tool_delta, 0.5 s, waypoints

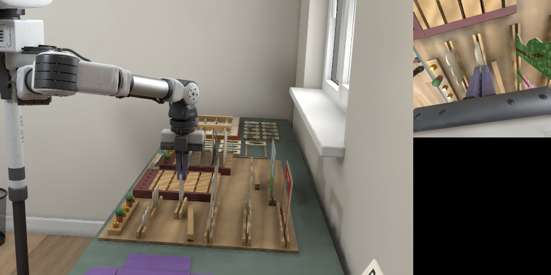R -52 417 1409, 1 100 0, 100 -1 -8, 2. Base. Camera 526, 1 22 98, 100 -3 0

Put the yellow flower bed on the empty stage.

R647519486500489500498 B500500500
